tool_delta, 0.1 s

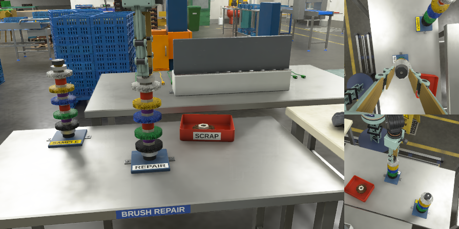R -83 189 923, 0 100 0, 12 0 99, 54. Camera 505, -1 35 94, 100 2 0

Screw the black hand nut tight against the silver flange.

R500500501500500459500
